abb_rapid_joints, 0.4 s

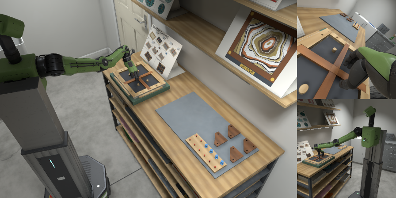R joints 40 43 33 -105 124, 374 -623 74, -2 -1 -100, -94 -33 2, 45, tips 15 17 124, 24 77 125, 7 77 126, -10 40 66. Torso joints 819. Base. Camera -1133 -493 1294, 71 -11 -70, -20 -98 -6
MoveAbsJ [39.9,42.6,32.6,-104.5,123.6], vmax, fine, tool0;
g_MoveTo 45.4;
Set_thumb [15.1,16.5,124.5];
Set_index [24.2,76.8,125.4];
Set_middle [6.7,77.0,125.7];
Set_ring [-9.8,40.1,66.0];
Set_torso [818.6];
Set_base [0.0,0.0,0.0];

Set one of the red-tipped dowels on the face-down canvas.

MoveAbsJ [39.3,42.9,35.0,-106.5,123.5], vmax, fine, tool0;
g_MoveTo 45.0;
Set_thumb [15.2,16.6,124.5];
Set_index [24.2,76.1,125.4];
Set_middle [6.6,77.1,125.6];
Set_ring [-9.8,40.2,65.8];
